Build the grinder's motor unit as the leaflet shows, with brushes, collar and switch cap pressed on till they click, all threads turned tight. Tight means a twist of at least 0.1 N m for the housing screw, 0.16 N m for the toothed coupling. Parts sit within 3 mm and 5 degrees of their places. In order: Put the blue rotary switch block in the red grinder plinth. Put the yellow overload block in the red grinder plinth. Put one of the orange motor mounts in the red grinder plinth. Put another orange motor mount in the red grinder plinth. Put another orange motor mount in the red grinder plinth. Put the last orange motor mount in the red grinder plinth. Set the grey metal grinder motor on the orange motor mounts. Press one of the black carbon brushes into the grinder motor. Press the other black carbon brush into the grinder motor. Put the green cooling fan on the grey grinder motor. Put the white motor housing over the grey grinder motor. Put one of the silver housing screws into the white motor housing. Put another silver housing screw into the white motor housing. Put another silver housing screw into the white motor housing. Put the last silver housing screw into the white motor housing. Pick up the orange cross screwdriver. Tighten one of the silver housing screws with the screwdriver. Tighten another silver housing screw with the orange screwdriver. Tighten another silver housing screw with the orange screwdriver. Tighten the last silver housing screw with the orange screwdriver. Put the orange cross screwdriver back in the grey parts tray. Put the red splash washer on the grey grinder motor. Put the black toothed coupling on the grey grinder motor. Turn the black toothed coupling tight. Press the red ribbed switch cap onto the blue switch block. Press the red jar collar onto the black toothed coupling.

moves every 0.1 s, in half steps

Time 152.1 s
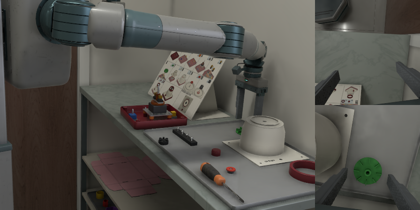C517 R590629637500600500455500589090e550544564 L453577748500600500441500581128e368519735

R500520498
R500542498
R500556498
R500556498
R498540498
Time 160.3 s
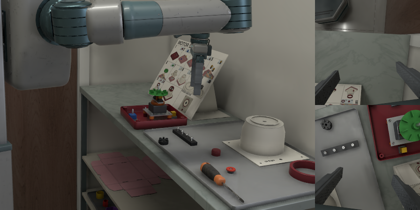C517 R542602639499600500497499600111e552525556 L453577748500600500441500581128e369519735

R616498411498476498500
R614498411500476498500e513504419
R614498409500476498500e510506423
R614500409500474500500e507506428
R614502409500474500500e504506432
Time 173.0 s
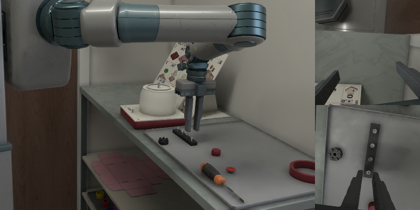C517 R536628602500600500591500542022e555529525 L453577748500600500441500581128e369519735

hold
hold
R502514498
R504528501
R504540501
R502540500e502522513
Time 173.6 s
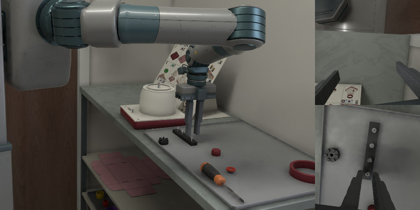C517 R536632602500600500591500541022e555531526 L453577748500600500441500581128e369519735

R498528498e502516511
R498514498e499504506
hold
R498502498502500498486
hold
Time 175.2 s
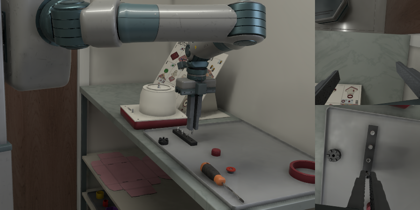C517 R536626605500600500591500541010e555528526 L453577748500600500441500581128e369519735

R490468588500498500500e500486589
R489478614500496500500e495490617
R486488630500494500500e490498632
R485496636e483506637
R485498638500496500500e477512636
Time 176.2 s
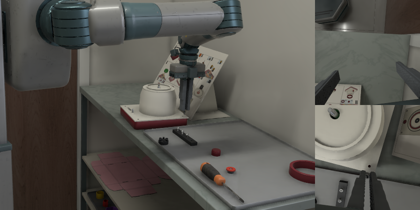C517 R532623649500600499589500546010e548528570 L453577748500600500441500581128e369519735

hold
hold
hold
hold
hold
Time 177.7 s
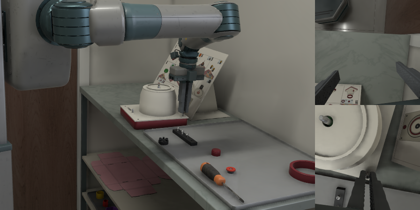C517 R531627652498600500589502546010e547531572 L453577748500600500441500581128e369518735

R500514498
R500514498
R500514498
hold
R500504498500500500509
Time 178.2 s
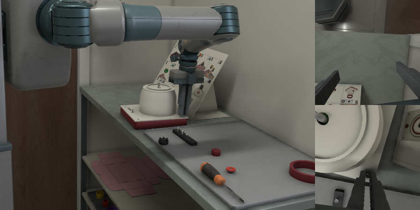C517 R531630652498600500589502546010e547533573 L453577748500600500441500581128e369518735

hold
hold
hold
hold
hold
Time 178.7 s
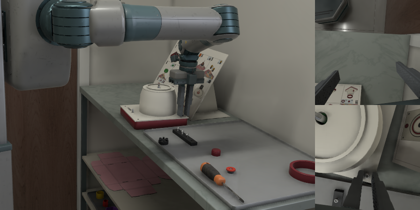C517 R531630652498600500589502546019e547533573 L453577748500600500441500581128e369518735

hold
hold
R499484496
R498470491
R498464475
R500466453
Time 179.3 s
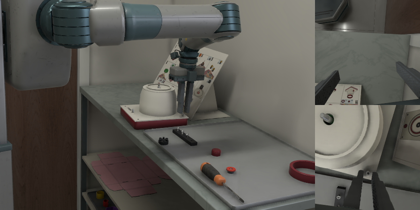C517 R531626651498600500589502546019e547531572 L453577748500600500441500581128e369518735

R502476423500502498500
R505486397500504498500
R504496379500504498500
R503504370500504498500
R502510368498504498500
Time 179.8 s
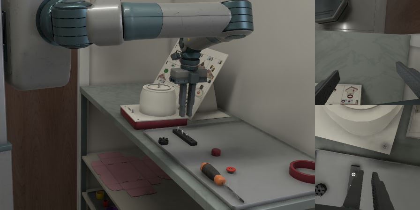C517 R532625630500600501590500544019e552528554 L453577748500600500441500581128e369518735

R503512372498506498500
R503512385e512500403
R502512401e507500416
R500508431
hold
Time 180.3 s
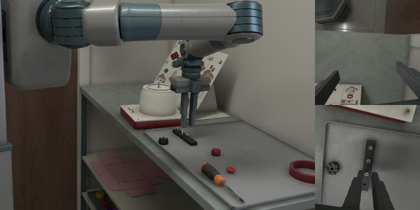C517 R532627611500600501591499542019e555528535 L453577748500600500441500581128e369518735

hold
R499500494
hold
hold
R498514498
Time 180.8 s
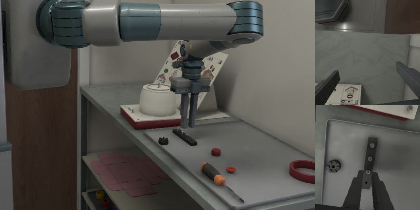C517 R532627610500600500591500542019e555528534 L453577748500600500441500581128e369518735

R500530498
R500542500
R500542500
R498530498
hold
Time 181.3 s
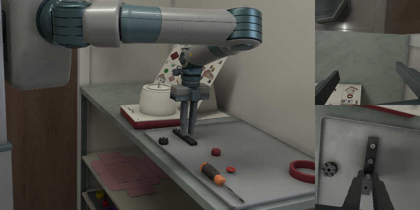C517 R532634610500600500591500542019e555532535 L453577748500600500441500581128e369518735

hold
R500500498500500500489
hold
hold
hold
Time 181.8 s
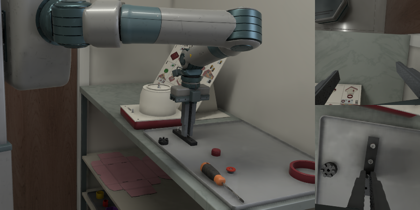C517 R532635610500600500591500542010e555533536 L453577748500600500441500581128e369518735

R498500498502500500497
R498500498502500500505
hold
R498498498500500500500
hold
hold
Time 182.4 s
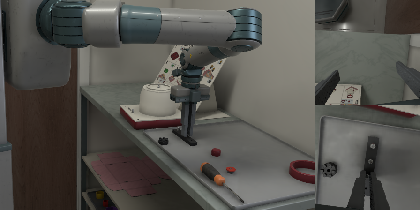C517 R532635610500600500591500542010e555533535 L453577748500600500441500581128e369518735

hold
hold
hold
R500482498
R500464498
R500444500
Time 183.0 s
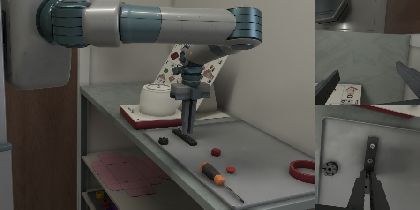C517 R533632610500600500591500542010e555532535 L453577748500600500441500581128e369518735

R497430506e498456500
R493416527
R488408555
R483404582
R477408602500498500500
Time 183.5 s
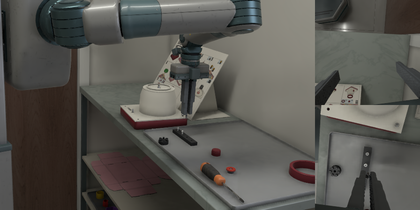C517 R531615619500600500591500542010e554522540 L453577748500600500441500581128e369518735

R475414613
R474422619500498500500e473458613
R473428623500498500500
R472436629
R470444631502498500500
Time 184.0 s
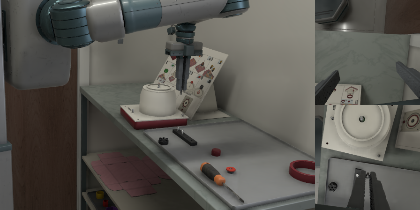C517 R526601644500600499590501543010e549514561 L453577748500600500441500581128e369518735

R469454635502498500500
R471464637502498498500
R471476637502496498500
R471496637
R472516633
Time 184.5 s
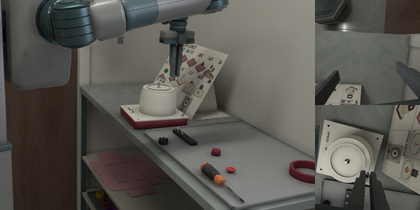C517 R521596671500600499589501545010e538514586 L453577748500600500441500581128e369518735

R474544619
R480570600502498498500
R487598571
R491616547502498498500
R496616524e470572539
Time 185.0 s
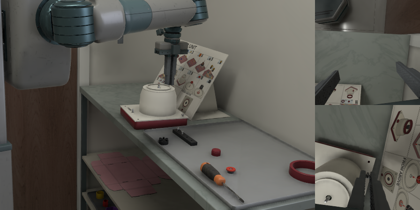C517 R517612688500600499589501546010e527526604 L453577748500600500441500581128e369518735

R499602508e481564525
R500566500
R498534498
hold
hold
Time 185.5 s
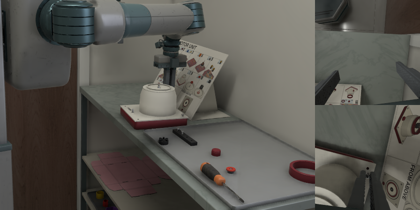C517 R517623689500600500589500546010e525534606 L453577748500600500441500581128e369518735

hold
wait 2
R498500500499500504500
R495502503496500509500
R495504507496500511500
R495506507496500511500
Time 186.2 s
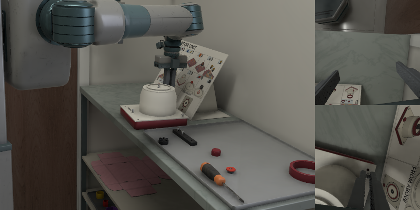C517 R517624690497600499589504546010e524536608 L453577748500600500441500581128e369518735

R495508503
R498512500
R498512498
R499514496
R499514496
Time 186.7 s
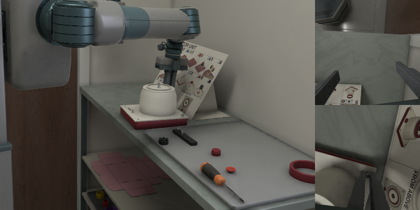C517 R517626691493600498589507546010e522539609 L453577748500600500441500581128e369518735

R499514496
R498514498
R498514498
R498512498
R501508496
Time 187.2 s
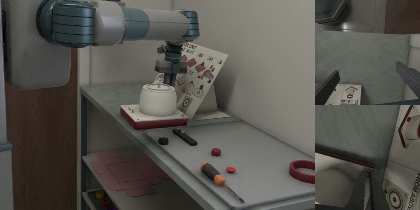C517 R516630691493600497589507546010e522541610 L453577748500600500441500581128e369518735

R501504496500500500510
R501500496500500500509
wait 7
R501496496
hold
hold
hold
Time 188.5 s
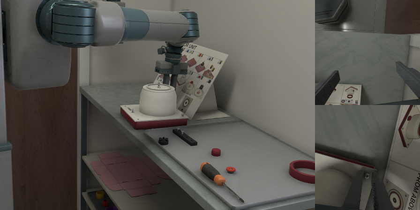C517 R517630691493600497588507546019e522541610 L453577748500600500441500581128e369518735

R499476496
R499452494
R500416490
R501388484502502498500
R503370470
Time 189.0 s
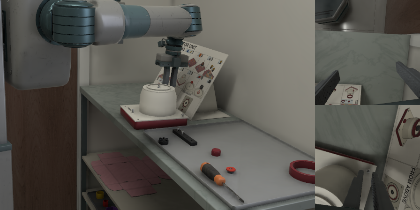C517 R517620690494600498589507546019e524535608 L453577748500600500441500581128e369518735

R507368452500502498500
R511378431500502498500
R515392409
R519416388500502498500
R521442372e563444392
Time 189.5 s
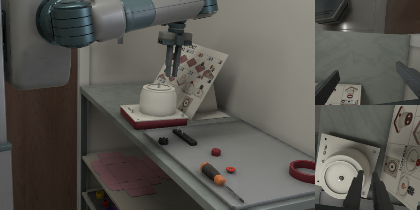C517 R519597677496600499589504545019e534518594 L453577748500600500441500581128e369518735

R523472362500502498500
R522494356
R522518356498502498500
R522534358
R521550364498502498500
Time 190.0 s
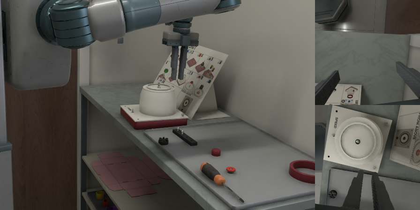C517 R524596651498600500590502544019e546513569 L453577748500600500441500581128e369518735

R520562369
R519574375500502498500
R517584383e527540407
R516596393500502498500
R515604407500502498500
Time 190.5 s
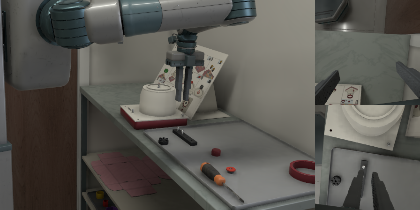C517 R528611627499600500591501542019e553519549 L453577748500600500441500581128e369518735

R511604429
R507592452
R503564472
hold
R499512494
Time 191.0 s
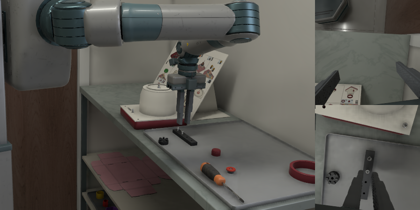C517 R529627618500600500591500542019e554529542 L453577748500600500441500581128e369518735

hold
hold
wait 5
R498500500
hold
hold
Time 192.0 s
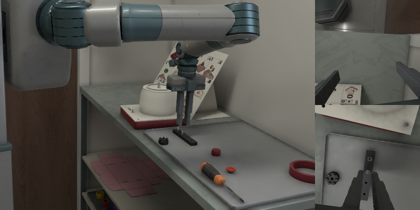C517 R529628618500600500591500542019e554529542 L453577748500600500441500581128e369518735

R500498498
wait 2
R500514498
R500528498
R498540498
R500538498e501518508
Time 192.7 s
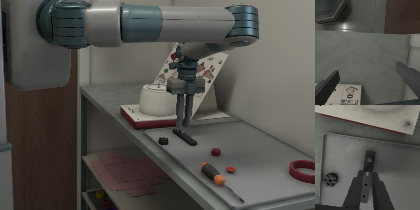C517 R529631618500600500591500542019e554532543 L453577748500600500441500581128e369518735

R498526498e501516508
R500514498e499506506 Le506502501
hold
R498502498502500498489
R498498498
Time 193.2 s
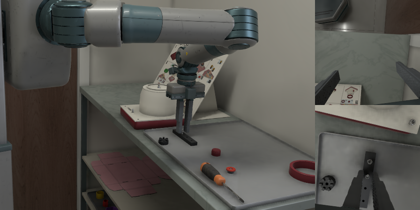C517 R529635618500600500591500542010e554533544 L453577748500600500441500581128e369519735

hold
hold
R501498496500500500497
hold
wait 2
R498482498
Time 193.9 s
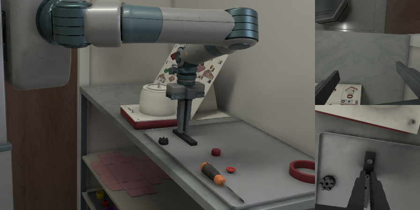C517 R529635618500600501591500542010e554533544 L453577748500600500441500581128e369519735

R498464498
R492446497
R481440494
R451438501
R421440512
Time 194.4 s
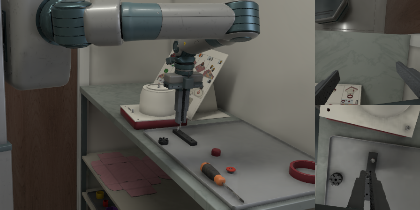C517 R525625618500600501591499542010e554528543 L453577748500600500441500581128e369519735

R393448531e486468575
R379456551498498500500e479472606
R374466568e471482627
R375476581e460488639
R380484590500498502500e452498642
